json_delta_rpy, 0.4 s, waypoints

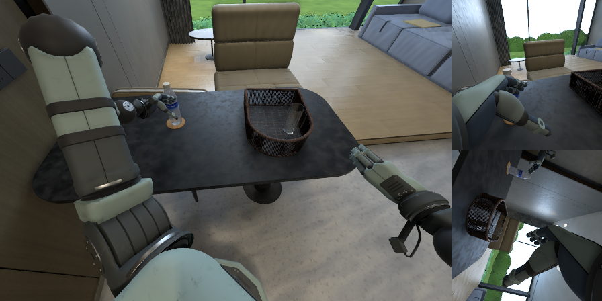R 519 -79 277, 88 14 -46, -1 96 28, 81, tips 12 -11 103, 18 89 104, 3 90 105, -10 90 102. L 421 560 208, 66 -35 -67, -58 -80 -16, 81, tips 12 10 103, 18 -89 104, 4 -89 106, -10 -90 103. Camera 112 49 629, 49 40 -77, 63 -78 0

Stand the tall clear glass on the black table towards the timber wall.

{"right": {"position": {"x": 0.1, "y": -0.6, "z": 0.0}, "thumb": {"thumb_x": 0.0, "thumb_y": -0.3, "thumb_z": -0.1}, "index": {"index_x": 0.0, "index_y": -0.6, "index_z": 0.3}, "middle": {"middle_x": -0.2, "middle_y": 0.3, "middle_z": 0.1}, "ring": {"ring_x": 0.1, "ring_y": -0.6, "ring_z": 0.0}}, "left": {"position": {"x": 92.7, "y": -117.0, "z": -3.5}, "rotation": {"roll": 0.2, "pitch": 0.6, "yaw": -0.5}, "thumb": {"thumb_x": 0.1, "thumb_y": 0.2, "thumb_z": 0.4}, "index": {"index_x": -0.1, "index_y": 0.2, "index_z": 0.1}, "middle": {"middle_x": 0.1, "middle_y": 0.3, "middle_z": -0.1}, "ring": {"ring_x": 0.1, "ring_y": 0.0, "ring_z": 0.0}}}
